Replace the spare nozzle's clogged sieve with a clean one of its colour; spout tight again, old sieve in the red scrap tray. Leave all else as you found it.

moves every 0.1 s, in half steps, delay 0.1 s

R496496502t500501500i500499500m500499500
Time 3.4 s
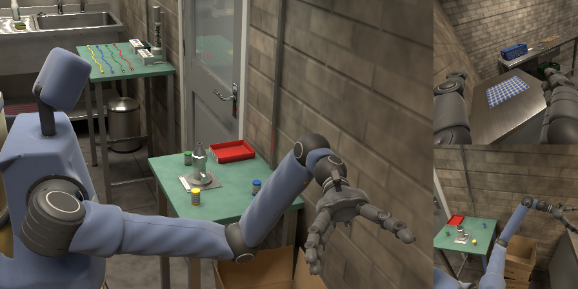C526 R568644454501507400406535502152t500408677i515590678m485590678e518730574

R490488505499502499500t500509500i500491500m500491500
R482476511494506497500t500512500i500488500m500488500
R476466514491508495500t500511499i500489499m500489499
R475464515491506495500t500508499i500490499m500490499
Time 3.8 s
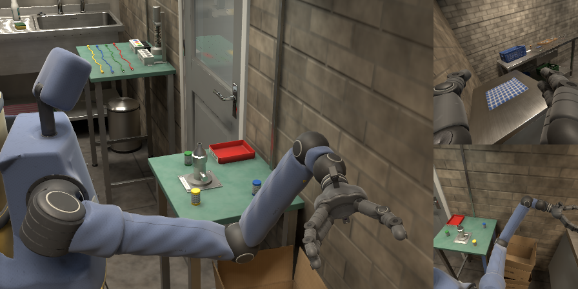C526 R565640456497503400407537504136t500420677i515578678m485578678e518730574

R470456518488508495500t500507500i500489500m500489500
R461442527483512492500t500506500i500488500m500488500
R450428536478518488500t500506500i500488500m500488500
R442418545475520485500t500507500i500488500m500488500
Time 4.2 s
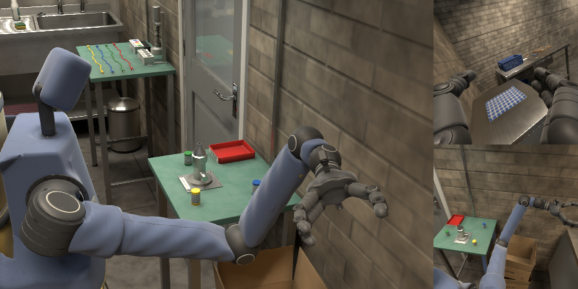C526 R557629461489493401410543507114t500428677i515564678m485564678e518730572

R434410554472520483500t500508500i500489500m500489500
R432408559470522483500t500508500i500495500m500495500e510510466
R427408564467524480500t500509500i500495500m500495500e512512457
R429412568465524479500t500509500e511512456
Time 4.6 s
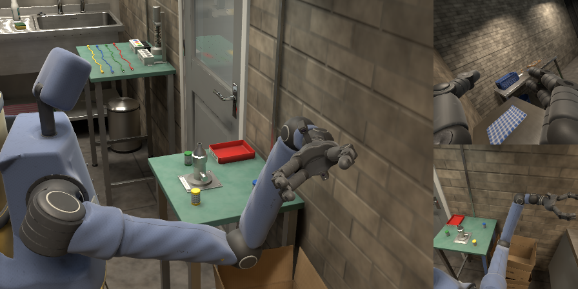C526 R542610473473475407418556509095t500438677i515555678m485555678e520732567

R428416575464522477500t500502500i500496500m500496500e511512453
R427420579461522475500t500516499i500485499m500485499
R425426584459522473500t500503500i500500501m500500501
R427430588458522472500t500504500i500499500m500499500
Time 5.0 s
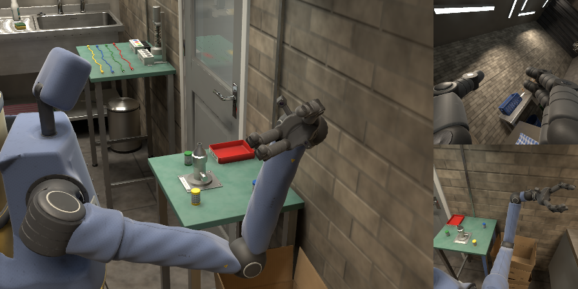C526 R527593490454459422430572504073t500450676i515546678m485546678e523733557

R430436593456520471500t500496500i500507500m500507500
R432442597454520471500e520500420
R435450600452518469500e521496413
R439458601451516471500e521490413
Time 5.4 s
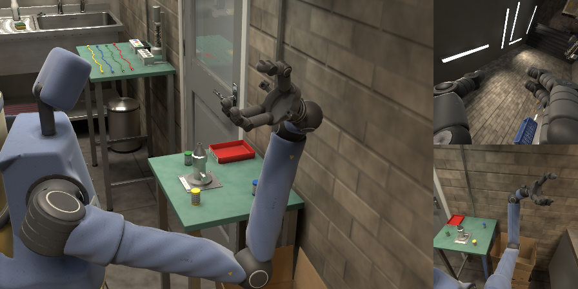C526 R513581511435449443447584487083t500446676i515552678m485552678e527732543

R442464604449514469500e519484414
R444472601449512469500e518480416
R446478600448510471500e516474414
R450484598449510472500e516470414
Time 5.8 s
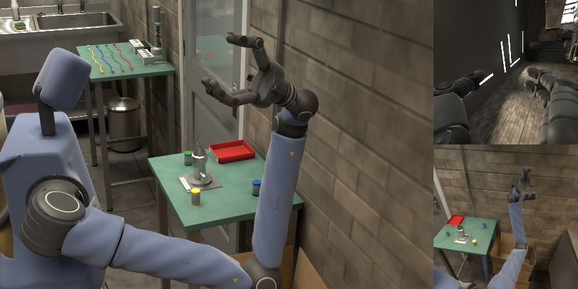C526 R501576533421449467463584459084t500446676i515552678m485552678e531727528

R454490597448508474500e515464413
R456496595447508475500
R458500592447508475500
R460504591445508477500
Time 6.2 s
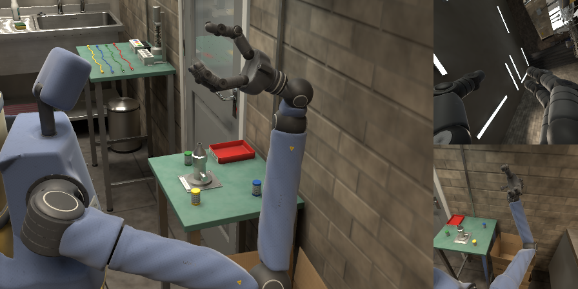C526 R492576554411456488476569432084t500446676i515552678m485552678e534717512

R462508588444508478500
R464510584445508479500
R466514581444510481500
R468518579444512484500
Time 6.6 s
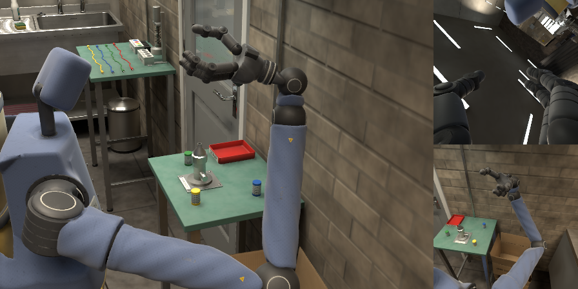C526 R485579572405468506481540410084t500446676i515552678m485552678e536704497

R470522573446514485500e493406398
R473524570446516485500e490400398
R474526566446520485500
R477530563444524487500
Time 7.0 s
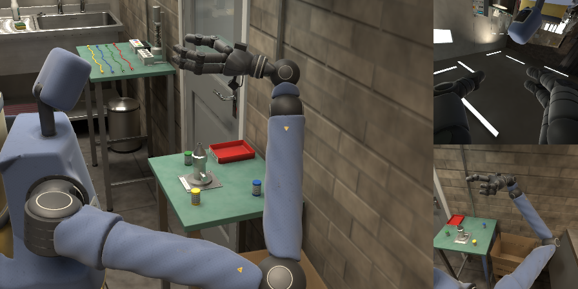C526 R480585587405484525474505404084t500446676i515552678m485552678e534684479

R481534559447526486500
R485538554449528488500
R489542550450532486500
R492546544451534485500
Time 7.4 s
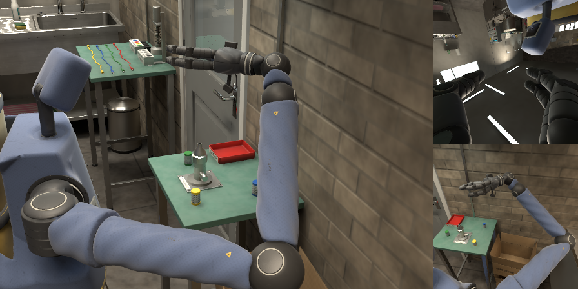C526 R477593598409501542459476412084t500446676i515552678m485552678e530667466

R494548538454536485500e443388426
R497552535455538483500e444398437
R501558531458542480500e437396442
R504562525460544479500e431392447
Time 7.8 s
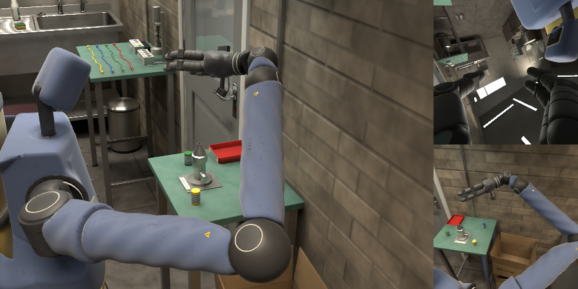C526 R478607607426529560434454440084t500446676i515552678m485552678e517639451

R508564518461544477500e429392453
R509566514464542475500e432398464
R512570511466542472500e434404474
R516572506468542470500e436406484
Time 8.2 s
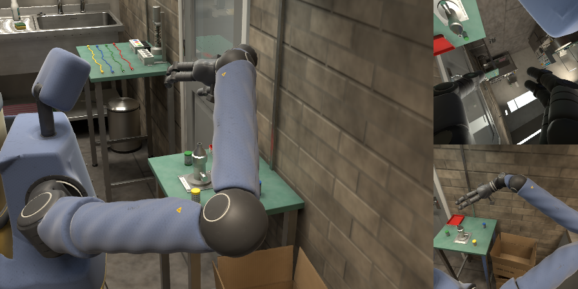C526 R481623610452555568414455475084t500446676i515552678m485552678e504618445

R517576502469542466500
R517580499472540463500
R518582498472538460500
R520582496472534460500e455412537
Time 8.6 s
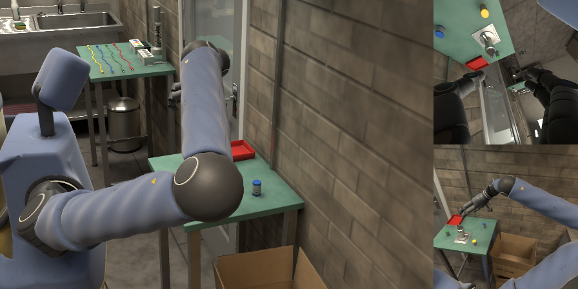C526 R486641609486576563403476509084t500446676i515552678m485552678e494601447

R520578496473530459500e459414547
R518574495474526460500e467420556
R517566494477520463500e476430562
R515556495480514468500e481442562
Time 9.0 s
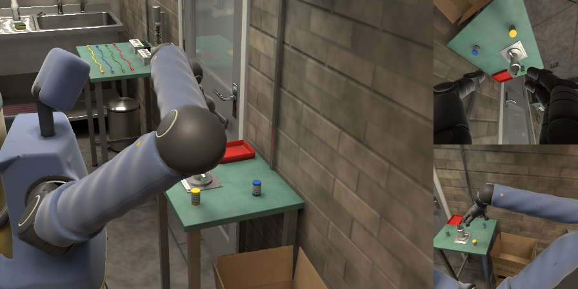C526 R491658608519586548404505528084t500446676i515552678m485552678e488585458

R513544495483510474500
R508532497488508481500
R506524497491506483500
R504522498491506486500
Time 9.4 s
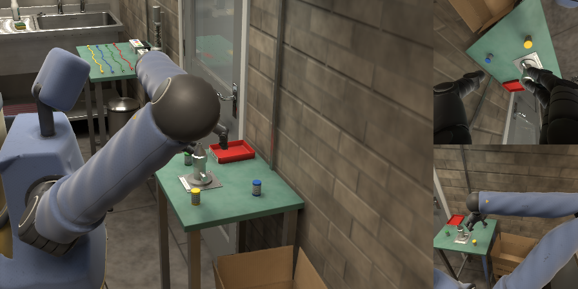C526 R494666606534586539408522533084t500446676i515552678m485552678e485577469

R503516500493504490500
hold
R500500500
hold
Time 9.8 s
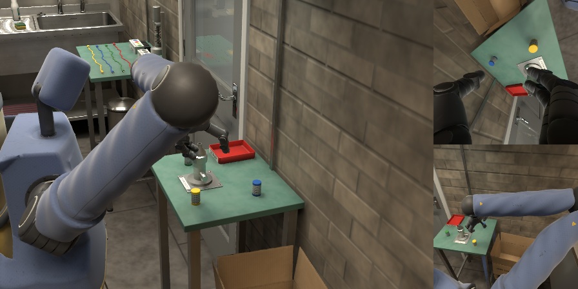C526 R495668606538585535410527534084t500446676i515552678m485552678e485575473

hold
hold
R496496504
R495494506
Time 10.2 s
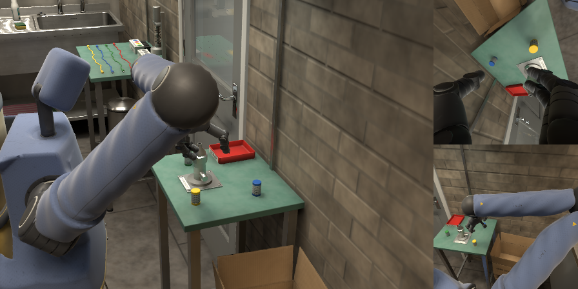C526 R495668606538585535410527534084t500446676i515552678m485552678e485575473

hold
hold
hold
B500500504
B500500516
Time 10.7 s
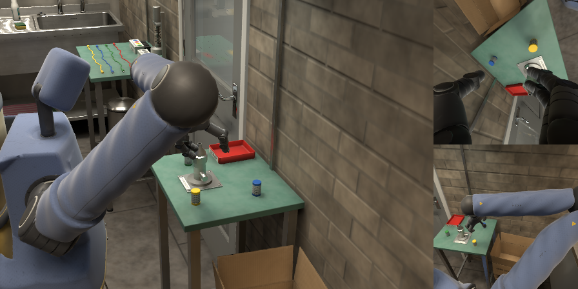C526 R495668606538585535410527534084t500446676i515552678m485552678e485574474

B500500533
B500500548
B500500558
B500500563
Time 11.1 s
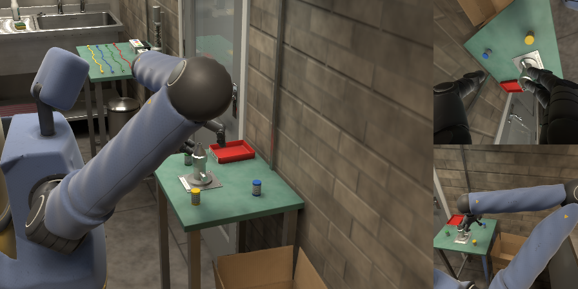C526 R490668620534585539406526523084t500446676i515552678m485552678e498574489

B500500559
B500500550
B500500536
B500500518
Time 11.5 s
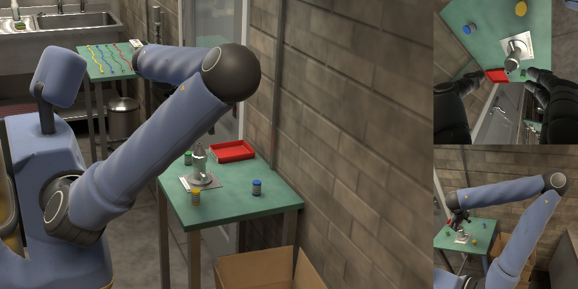C526 R481668639527585544404527508084t500446676i515552678m485552678e509574509

hold
hold
hold
hold
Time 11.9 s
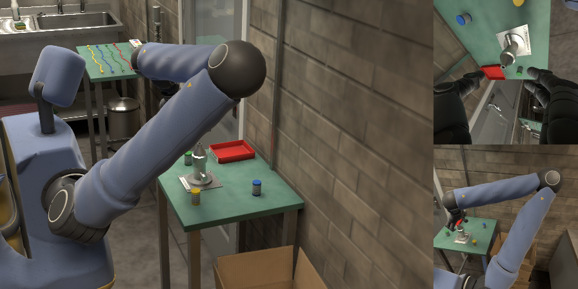C526 R480668640526585545404527506084t500446676i515552678m485552678e509574510

R499502505497502502500t500503500i500497500m500497500
R502504508491504505500t500510500i500495500m500495500
R505510513484506512500t500505500i500495500m500495500
R508514518479508515500t500505500i500495500m500495500
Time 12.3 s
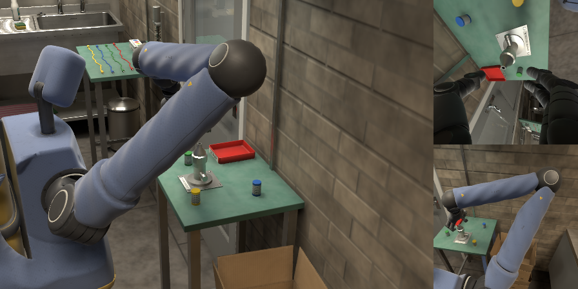C526 R481669641525587542403525507079t500449677i515550678m485550678e510574512

R512520521475510517500t500504500i500495500m500495500
R512524521473512518500i500495500m500495500
R512526521473512518500t500510499i500493500m500493500
R512528521475510517500t500501500i500498500m500498500e509508567
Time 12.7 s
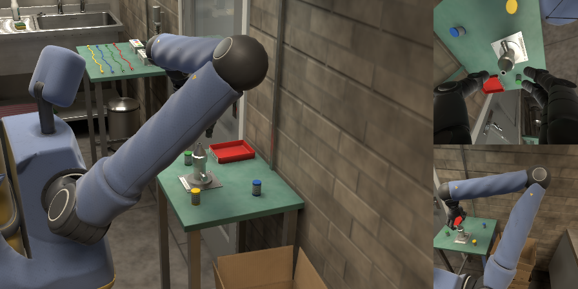C526 R484674645514597522401512511066t500456677i515544678m485544678e512575528

R511534519477510516500e508510565
R509538520477510516500
R507544517482508513500
R506546510488506507500
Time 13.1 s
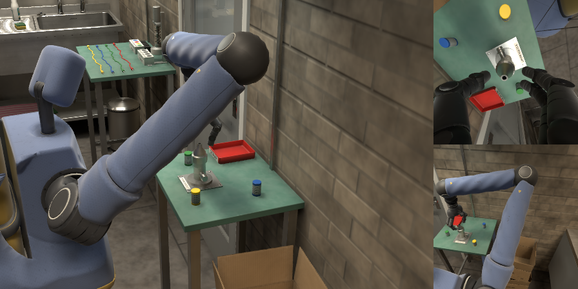C526 R486682648502600504401502517063t500457676i515542678m485542678e515578542

R502542503493502504500
R498534501
R496526500
R496516500e505506501
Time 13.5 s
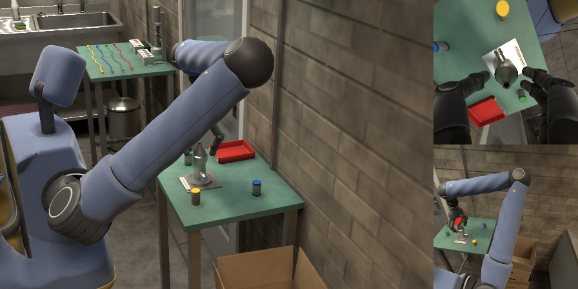C526 R487691649499600500402499518063t500456676i515542678m485542678e518583546

R496508500
hold
hold
hold
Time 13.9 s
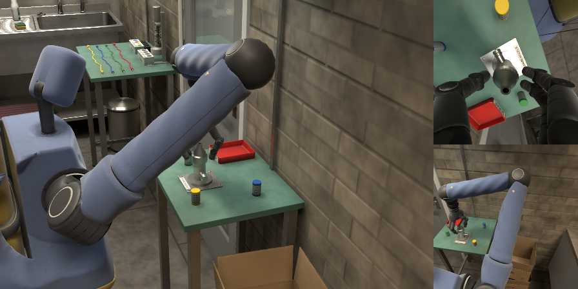C526 R487693649500600500402500518063t500456676i515542678m485542678e518583547

R499498503t500508500i500492500m500492500
Rt500512500i500488500m500488500
Rt500512500i500488500m500488500
Rt500504499i500497499m500497499
Rt500516495i500490497m500490497
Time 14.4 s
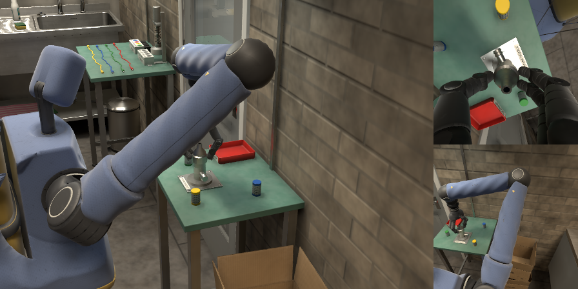C526 R487693649500600500402500518046t500465677i515533678m485533678e518583547

Rt500531488i500478493m500478493
R497498502502494499500t500540482i500470490m500470490
R497498502502488499500i500471490
R496498500500486500500t500541482i500468489m500469489
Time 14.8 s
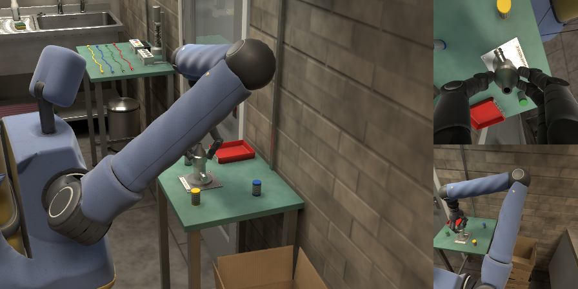C526 R487693649500600501401500514042t500467676i515532677m485531677e518583546

R496496500499484498500t500540482
R496496500499488498500
hold
hold
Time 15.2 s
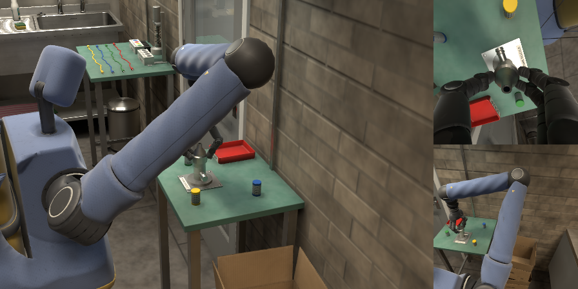C526 R487693650500600500400500507041t500468676i515533677m485530677e518582547

R496498498500476500500
R497498499500450500500
R496498498500428500500e486486496
R496498498500412500500
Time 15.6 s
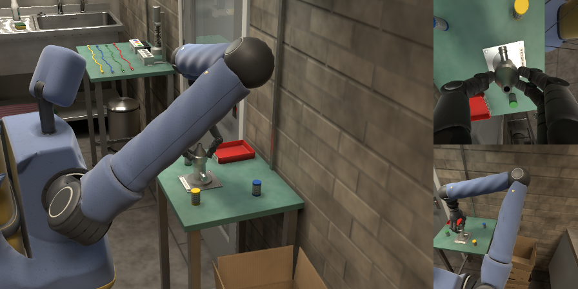C526 R487693650500600501403500477041t500468675i515533677m485530677e516581546

R497498499500404500500
R499498498500400500500e483482498
R499498498499400498500
R499498498499400498500
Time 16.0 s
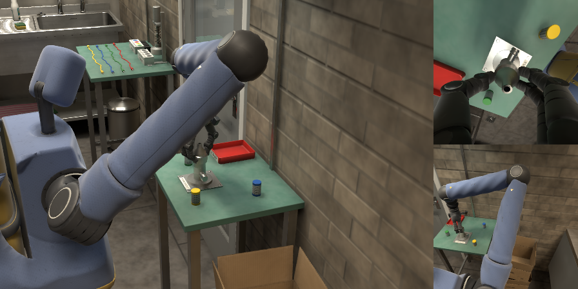C526 R487693650500600500442500419041t500468675i515533677m485530677e512577546

R502498499500398500500e481482495
R502498499500400500500
R502498499500400500500
R503498501500400500500e479482496
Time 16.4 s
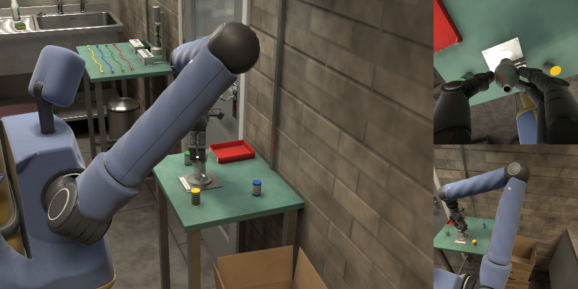C526 R486693650500600500513500401041t500468675i515533677m485530677e508573546

R503498501500400500500
R503498501500400500500e477480500
R504498502500398500500
R504498502500398500500
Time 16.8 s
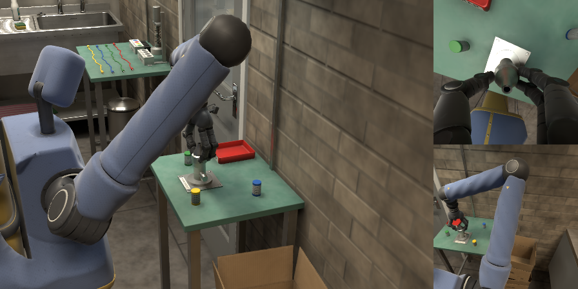C526 R486693649500600500577500436041t500468675i515533677m485530677e503568546

R502498503500400500500e475480501
R503498505500400500500
R503498505500398500500e472480500
R501498506500402500500
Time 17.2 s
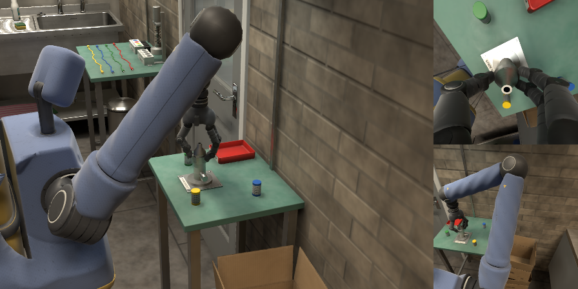C526 R487693649500600500600500505041t500468675i515532677m485530677e497564546

R501498506500416500500
R499498505500436500500
R499498505500466500500e491492501
R499498505500488500500
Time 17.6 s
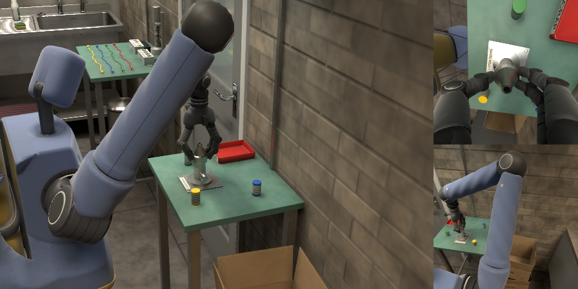C526 R487693649500600499587500549041t500468675i515532677m485530677e493561546

hold
hold
R498498501
hold
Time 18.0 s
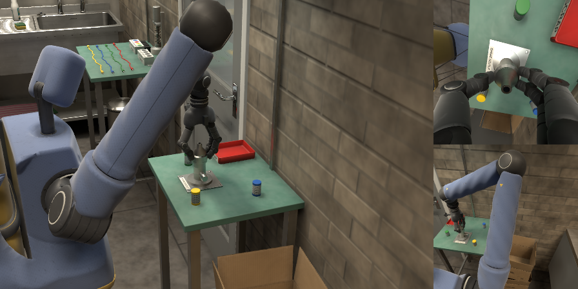C526 R487693648500600500587500550041t500468675i515533677m485530677e493561546

R497498502
hold
R498498501t500539483i500467488
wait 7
Rt500537484i500468488m500473490
R498498504t500519494i500484496m500487496
R497498506500502500500t500499500i500500501m500500501
R497498506t500499500i500502500m500501500
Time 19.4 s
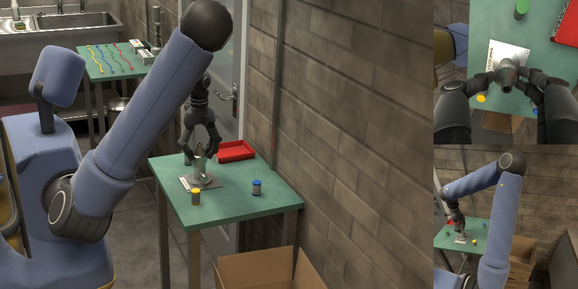C526 R487693649500600500587500550042t500467676i515533678m485530677e493561546

R497498506500506500500t500498500i500503500m500503500
R496500505500518500500t500498500i500504500m500504500
R498500504500534500500t500497500i500504500m500507500
R498498501500562500500t500496500
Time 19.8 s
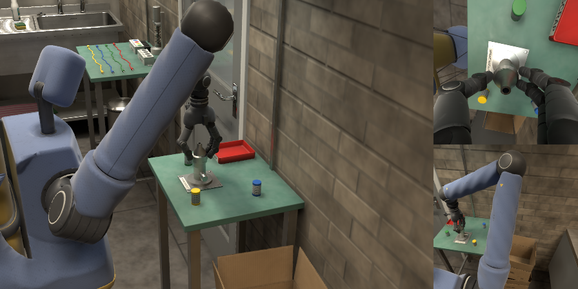C526 R487693649500600500591500541050t500462676i515536678m485534678e495562546

R497496502500588500500t500496500i500502500e527518498
R497498502500600500500t500498500
R497498502499600498500
R498498501499598498500e525520499
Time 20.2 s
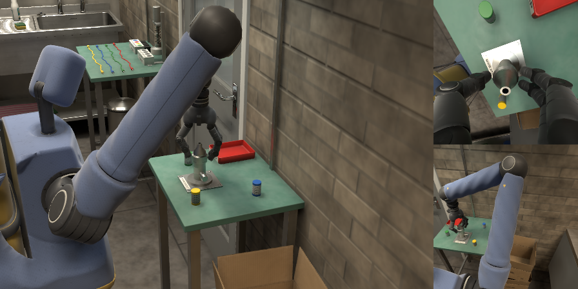C526 R487693650499600500598501478057t500459676i515538678m485539678e500566546

R497498502499598498500
R497498502500596500500
R498498501502596499500e524520497
R498500501499596498500
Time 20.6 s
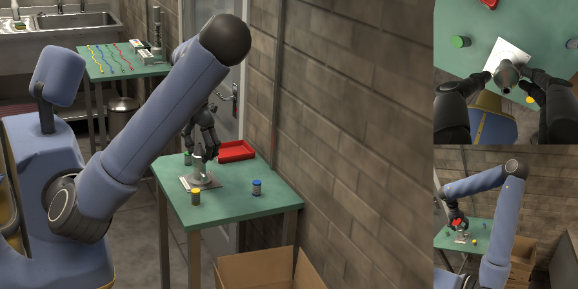C526 R487693650499600500558501419057t500459676i515538678m485539678e506570545

R497498502499596498500
R497498502500596500500e523522500
R498498501500596500500
R497498499499596498500
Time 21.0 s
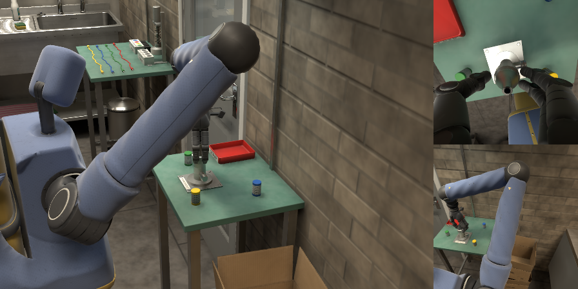C526 R487693650499600500490500401057t500459676i515538678m485539678e510574546

R498498501499596498500e522520501
R498498501500596500500
R497498499500594500500e519520501
R497500499500596500500
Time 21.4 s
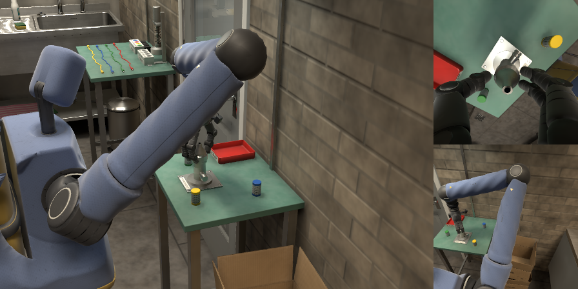C526 R487693650500600500426500432057t500459676i515538678m485539678e514579546

R497498502499596498500e516518504
R498498501499596498500
R496498500500594500500e515518503
R497498499500596500500
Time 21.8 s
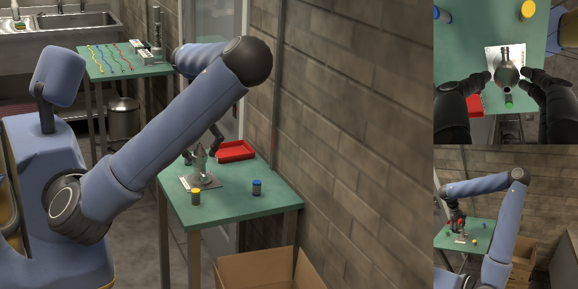C526 R487693649500600500400500497057t500459676i515538678m485539678e518582547

R497498499500596500500
R497498502500596500500e516520504
R497498502499596498500
R496498500499596498500e514516504
